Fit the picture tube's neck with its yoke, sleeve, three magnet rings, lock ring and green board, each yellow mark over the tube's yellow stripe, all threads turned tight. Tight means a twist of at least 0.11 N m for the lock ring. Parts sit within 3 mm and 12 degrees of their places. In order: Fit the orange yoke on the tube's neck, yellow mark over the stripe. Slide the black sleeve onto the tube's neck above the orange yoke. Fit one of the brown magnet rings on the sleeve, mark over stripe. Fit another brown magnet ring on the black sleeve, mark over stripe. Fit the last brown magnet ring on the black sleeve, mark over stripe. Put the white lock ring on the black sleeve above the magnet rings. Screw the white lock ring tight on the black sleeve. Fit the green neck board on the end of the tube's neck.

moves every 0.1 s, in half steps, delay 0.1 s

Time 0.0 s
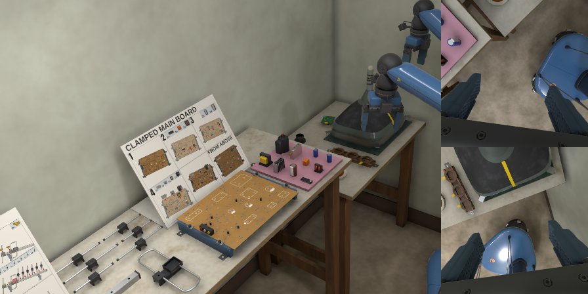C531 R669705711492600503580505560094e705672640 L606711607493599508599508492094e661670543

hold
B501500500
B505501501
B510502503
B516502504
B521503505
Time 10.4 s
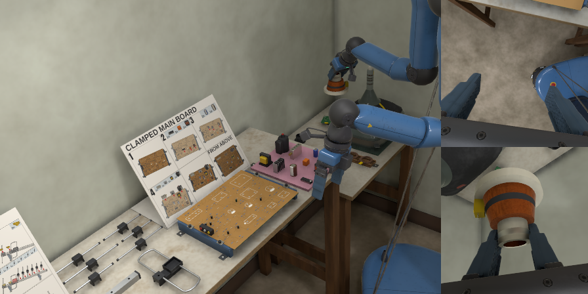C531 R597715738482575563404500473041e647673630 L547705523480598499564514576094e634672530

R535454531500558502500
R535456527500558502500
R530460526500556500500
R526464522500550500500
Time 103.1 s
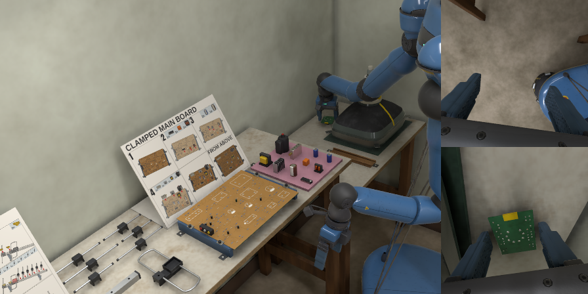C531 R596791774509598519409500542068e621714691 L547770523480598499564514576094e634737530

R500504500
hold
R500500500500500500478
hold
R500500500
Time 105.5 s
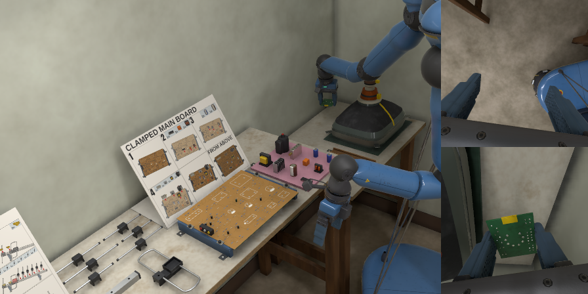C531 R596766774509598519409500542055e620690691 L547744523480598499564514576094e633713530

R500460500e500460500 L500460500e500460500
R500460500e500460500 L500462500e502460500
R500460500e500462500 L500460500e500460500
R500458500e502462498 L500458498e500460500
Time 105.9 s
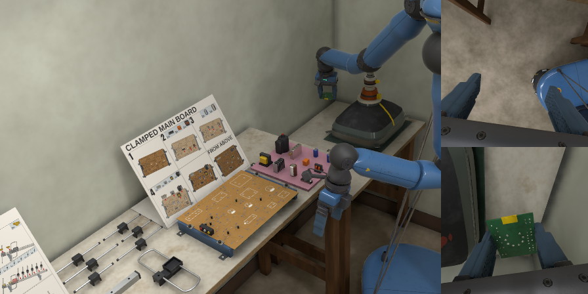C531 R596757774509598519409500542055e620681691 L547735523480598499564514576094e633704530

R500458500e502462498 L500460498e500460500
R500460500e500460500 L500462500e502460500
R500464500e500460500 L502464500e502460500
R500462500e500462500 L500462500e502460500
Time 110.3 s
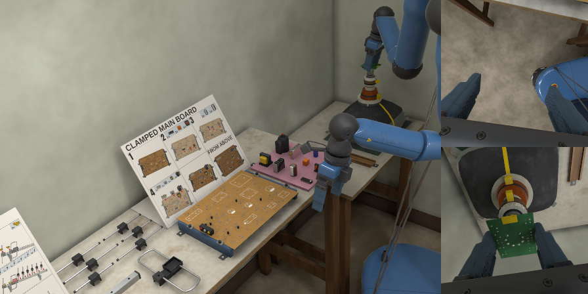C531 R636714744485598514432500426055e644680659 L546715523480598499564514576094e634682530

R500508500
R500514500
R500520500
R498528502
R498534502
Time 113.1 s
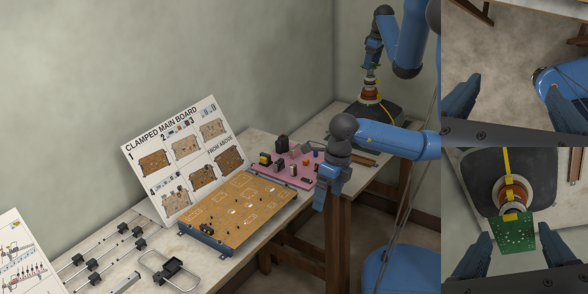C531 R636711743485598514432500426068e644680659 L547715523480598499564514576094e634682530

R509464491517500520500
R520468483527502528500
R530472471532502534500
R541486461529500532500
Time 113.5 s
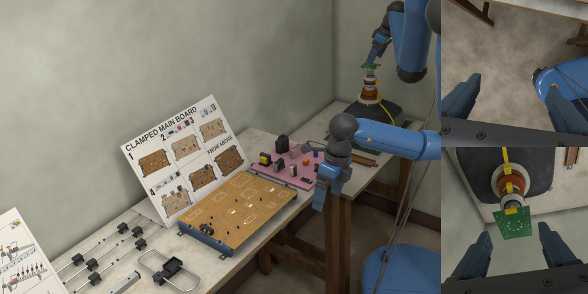C531 R639704741469591529432500427068e646681653 L546715524480598499564514576094e634682530

R546504456525500529500
R537512464517500520500
R525512476510502511500
R513510490
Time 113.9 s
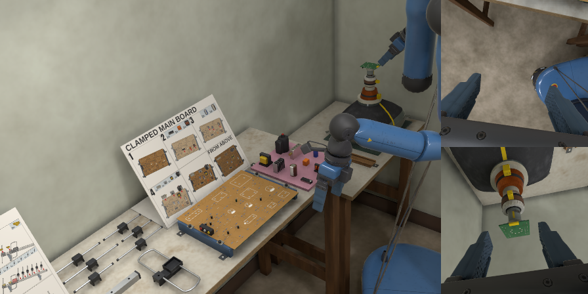C531 R648704732454577543432500427068e646683638 L547715523480598499564514576094e634682530

R504504497500500500500
hold
hold
hold
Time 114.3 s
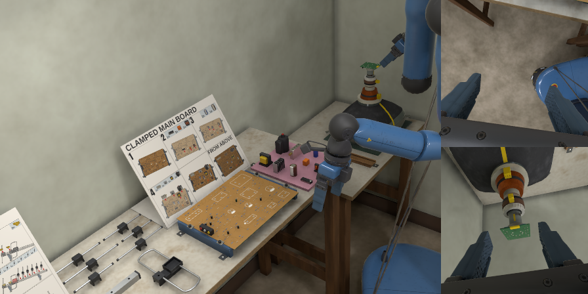C531 R649705731453577544431500427068e645683636 L547715523480598499564514576094e634682530

R500500500
hold
hold
hold
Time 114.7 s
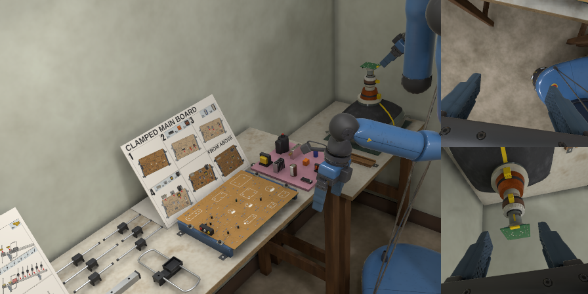C531 R649705731453577544431500427068e645683636 L547715523480598499564514576094e634682530

hold
hold
hold
hold
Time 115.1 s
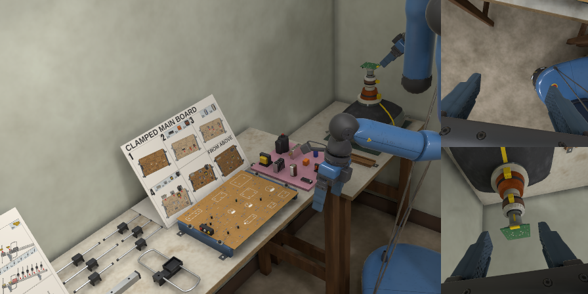C531 R649705731453577544431500427068e645683636 L547715523480598499564514576094e634682530

done
